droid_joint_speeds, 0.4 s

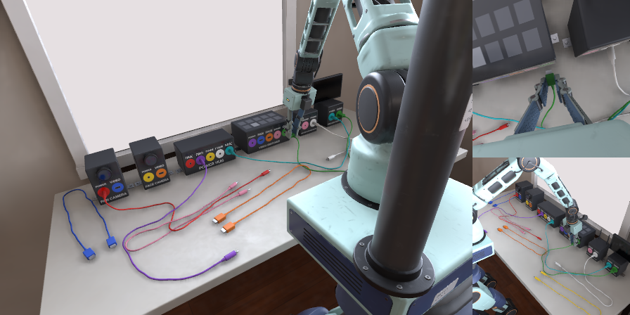R joints 27 44 4 100 8 23 -31, 565 -208 843, 25 0 -97, -1 -100 0, 19. Torso joints 367. Base. Camera -208 390 1303, 79 -36 -50, -46 -88 -10

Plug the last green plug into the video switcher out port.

[-0.01, 0.02, 0.00, -0.03, 0.00, 0.01, 0.01, 1.00, 0.000, 0.000, 0.000, 0.000]
